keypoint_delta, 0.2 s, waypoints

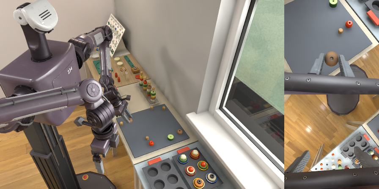R -123 688 477, 0 100 0, 27 0 96, 110. L -83 1037 988, 48 87 -13, -25 -1 -97, 36. Base. Camera 1166, 0 65 76, 100 0 0

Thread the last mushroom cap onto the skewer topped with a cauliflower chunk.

R500500500500500500500500500 L483485541511501518496500512 B500500500
